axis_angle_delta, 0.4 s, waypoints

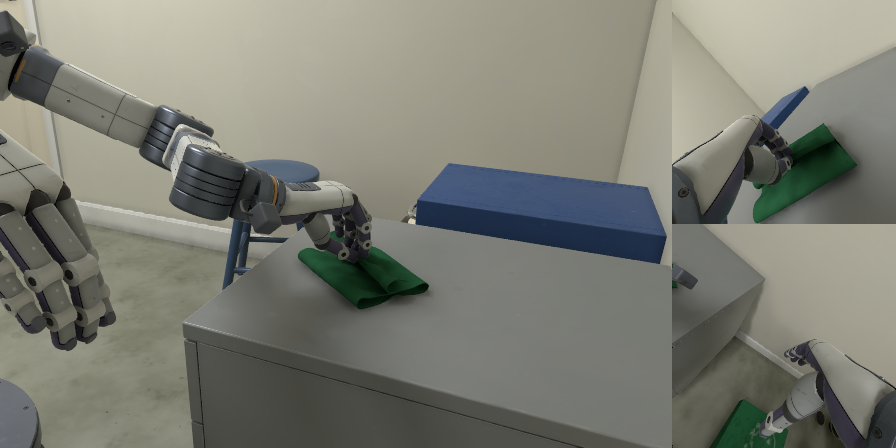R 585 -114 747, 0 0 -100, 100 0 0, 96, tips 15 -12 123, 21 106 124, 4 106 125, -13 107 122, -28 104 102. L 681 283 635, 31 38 -87, -55 -67 -49, 0, tips 16 -44 122, 21 -57 125, 5 -55 124, -12 -52 122, -28 -54 109. Camera 910 -352 942, -35 86 -37, 92 38 2

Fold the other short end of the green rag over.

right position: 0.0 0.0 0.0
left position: -0.4 -0.7 0.0; rotation: 0.23 -0.03 0.97 1.6; thumb: 0.2 -1.4 -0.6; index: -0.1 1.1 -0.4; middle: 0.0 0.3 -0.1; ring: 0.0 -0.1 0.0; little: 0.0 0.0 0.0
